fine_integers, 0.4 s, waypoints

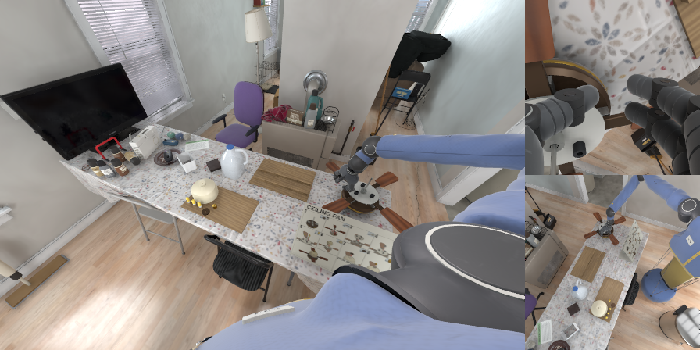R 582 -733 916, 28 -24 -93, 96 4 28, 26, tips 0 -25 177, 15 23 178, -15 24 178. Base. Head -23 46. Camera 128 -42 1699, 64 -27 -72, -39 -92 -1
58168,-73295,91611,19510,19624,374,2585,0,-2483,17652,1517,2308,17780,-1517,2396,17832,0,0,0,-3995,7986

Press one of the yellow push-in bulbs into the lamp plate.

62230,-65137,90922,13784,22673,-401,2580,0,-2451,17641,1517,2255,17797,-1517,2386,17837,-2,-4,-1,-3972,7990
